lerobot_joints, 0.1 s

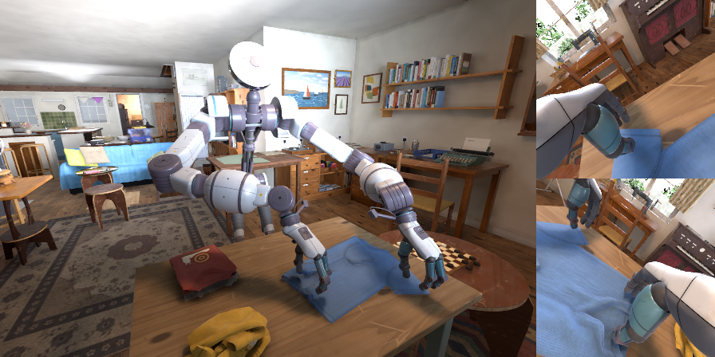R joints 88 31 -82 88 40 -58 51, 821 -22 814, -1 0 -100, 96 27 -1, 82, tips 22 9 154, 29 110 155, 6 113 155. L joints 79 34 -57 69 35 -62 43, 936 275 814, -1 0 -100, -99 -16 1, 35, tips 21 -30 153, 30 -86 154, 6 -86 154. Torso joints 472. Base. Camera 1388 -336 1308, -92 30 -27, 31 95 -2
{"right_j1.pos": 88.2, "right_j2.pos": 30.6, "right_j3.pos": -81.7, "right_j4.pos": 88.5, "right_j5.pos": 40.4, "right_j6.pos": -58.4, "right_j7.pos": 50.7, "right_grip.pos": 69, "right_thumb_x.pos": 21.6, "right_thumb_y.pos": 9.3, "right_thumb_z.pos": 153.8, "right_index_x.pos": 29.5, "right_index_y.pos": 110.5, "right_index_z.pos": 155.2, "right_middle_x.pos": 6.0, "right_middle_y.pos": 112.5, "right_middle_z.pos": 154.7, "left_j1.pos": 78.8, "left_j2.pos": 33.6, "left_j3.pos": -56.7, "left_j4.pos": 69.5, "left_j5.pos": 35.2, "left_j6.pos": -61.6, "left_j7.pos": 42.6, "left_grip.pos": 29, "left_thumb_x.pos": 21.2, "left_thumb_y.pos": -30.5, "left_thumb_z.pos": 153.3, "left_index_x.pos": 30.0, "left_index_y.pos": -85.8, "left_index_z.pos": 154.4, "left_middle_x.pos": 5.8, "left_middle_y.pos": -86.0, "left_middle_z.pos": 154.3, "t1.pos": 471.6, "forward.pos": 0.0, "left.pos": 0.0, "turn_left.pos": 0.0}

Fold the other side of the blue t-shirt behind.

{"right_j1.pos": 88.5, "right_j2.pos": 29.5, "right_j3.pos": -81.4, "right_j4.pos": 86.1, "right_j5.pos": 41.1, "right_j6.pos": -57.7, "right_j7.pos": 49.4, "right_grip.pos": 71, "right_thumb_x.pos": 21.6, "right_thumb_y.pos": 6.0, "right_thumb_z.pos": 153.0, "right_index_x.pos": 29.4, "right_index_y.pos": 110.8, "right_index_z.pos": 154.4, "right_middle_x.pos": 6.0, "right_middle_y.pos": 110.5, "right_middle_z.pos": 154.7, "left_j1.pos": 78.8, "left_j2.pos": 33.7, "left_j3.pos": -56.7, "left_j4.pos": 69.6, "left_j5.pos": 35.2, "left_j6.pos": -61.7, "left_j7.pos": 42.6, "left_grip.pos": 29, "left_thumb_x.pos": 21.3, "left_thumb_y.pos": -30.1, "left_thumb_z.pos": 153.4, "left_index_x.pos": 30.0, "left_index_y.pos": -85.7, "left_index_z.pos": 154.5, "left_middle_x.pos": 5.7, "left_middle_y.pos": -85.9, "left_middle_z.pos": 154.3, "t1.pos": 471.7, "forward.pos": 0.1, "left.pos": 0.0, "turn_left.pos": 0.0}
